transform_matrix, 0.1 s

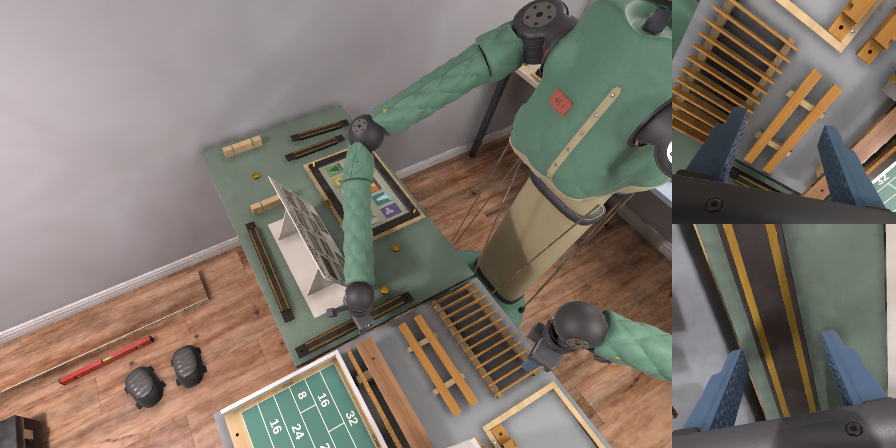R 770 62 19, 0 0 -100, 1 -100 0, 60. L 503 411 333, 0 0 -100, 92 39 0, 58. Base. Camera 1039 435 1267, -25 -50 -83, -89 45 1
right matrix: 1.000 0.014 -0.004 0.770 0.014 -1.000 0.001 0.062 -0.004 -0.001 -1.000 0.019; gripper: 0.060
left matrix: -0.394 0.919 -0.004 0.503 0.919 0.394 -0.002 0.411 0.000 -0.004 -1.000 0.333; gripper: 0.058
base: 0.000 0.000 0.000

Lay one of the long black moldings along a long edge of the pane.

right matrix: 1.000 0.014 0.001 0.769 0.014 -1.000 -0.004 0.062 0.001 0.004 -1.000 0.014; gripper: 0.029
left matrix: -0.394 0.919 -0.004 0.504 0.919 0.394 -0.003 0.410 -0.001 -0.005 -1.000 0.333
